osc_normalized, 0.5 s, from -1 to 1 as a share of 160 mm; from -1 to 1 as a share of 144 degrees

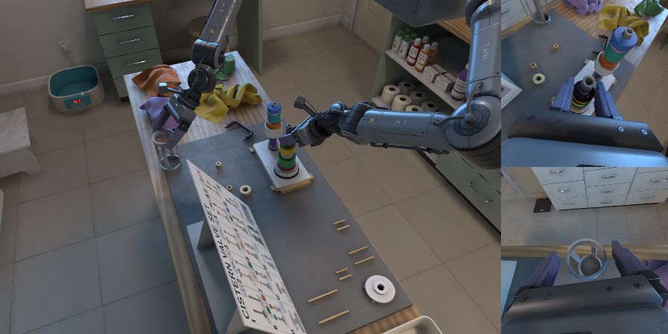R 713 -121 927, 72 13 -68, 18 -98 0, 94. L 370 56 955, 37 -64 -68, -87 -50 0, 38. Base. Camera 741 789 1697, -22 -65 -73, -94 35 -2

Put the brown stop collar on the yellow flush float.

[-0.001, 0.004, -0.003, 0.000, 0.000, 0.000, -1.00, -0.001, 0.002, -0.070, 0.000, 0.000, 0.000, 0.36, 0.000, 0.000, 0.000]
